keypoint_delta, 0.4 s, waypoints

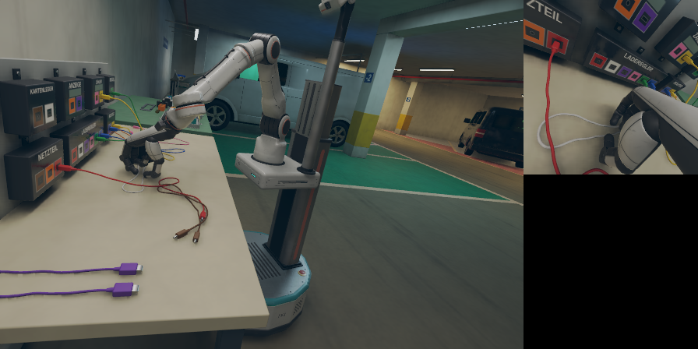R -333 362 852, -1 100 -1, -96 0 28, 9, tips 24 44 154, 25 88 156, 9 61 106, -14 57 94, -30 56 85. Base. Camera 1210, 6 31 95, 98 -18 0

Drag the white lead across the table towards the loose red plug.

R500503500494501503508501499t500505500i500494501m500500500r500500500l500500499
